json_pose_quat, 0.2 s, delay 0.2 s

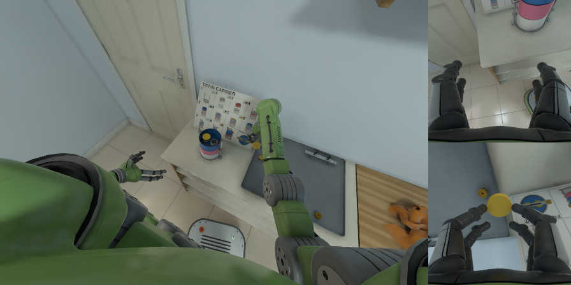R 587 -129 121, 8 -9 -99, 46 89 -5, 41, tips 18 -29 147, 18 29 147, -18 25 146, -18 -26 146. L 330 375 133, 69 -24 -68, -44 -89 -13, 126, tips 18 74 147, 18 -74 147, -18 -74 147, -18 74 147. Base. Camera 103 16 765, 55 12 -83, 21 -98 0
{"right": {"position": [0.587, -0.129, 0.121], "rotation": [0.049, 0.234, 0.970, -0.037], "gripper": 0.041, "thumb": [0.018, -0.029, 0.147], "index": [0.018, 0.029, 0.147], "middle": [-0.018, 0.025, 0.146], "ring": [-0.018, -0.026, 0.146]}, "left": {"position": [0.330, 0.375, 0.133], "rotation": [0.033, 0.887, -0.233, 0.396], "gripper": 0.126, "thumb": [0.018, 0.074, 0.147], "index": [0.018, -0.074, 0.147], "middle": [-0.018, -0.074, 0.147], "ring": [-0.018, 0.074, 0.147]}, "base": [0.000, 0.000, 0.000]}

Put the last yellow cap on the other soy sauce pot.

{"right": {"position": [0.600, -0.035, 0.170], "rotation": [0.033, -0.017, 0.999, -0.015], "gripper": 0.027, "thumb": [0.019, -0.027, 0.146], "index": [0.018, 0.026, 0.146], "ring": [-0.018, -0.027, 0.146]}, "left": {"position": [0.329, 0.375, 0.133], "rotation": [0.034, 0.887, -0.233, 0.396]}}
